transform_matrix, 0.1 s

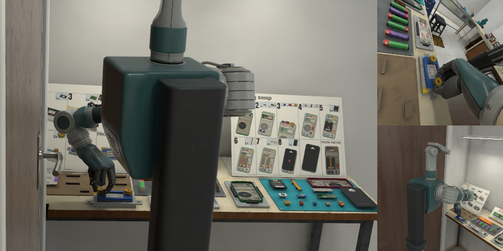R 509 0 42, -3 -2 -100, -75 -66 4, 16, tips 15 30 124, 24 63 125, 6 60 123, -10 40 64, -21 39 57. Base. Camera -1098 445 768, 87 -39 -29, -38 -92 9
matrix: 0.665 -0.746 -0.032 0.509 -0.747 -0.665 -0.021 0.000 -0.006 0.038 -0.999 0.042; gripper: 0.016; thumb: 0.015 0.030 0.124; index: 0.024 0.063 0.125; middle: 0.006 0.060 0.123; ring: -0.010 0.040 0.064; little: -0.021 0.039 0.057
base: 0.000 0.000 0.000

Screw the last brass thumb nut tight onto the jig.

matrix: 0.370 -0.928 -0.039 0.508 -0.929 -0.370 -0.009 -0.001 -0.006 0.039 -0.999 0.043; gripper: 0.000; thumb: 0.020 0.063 0.109; index: 0.021 0.047 0.119; middle: 0.006 0.049 0.118; ring: -0.010 0.040 0.061; little: -0.020 0.040 0.055
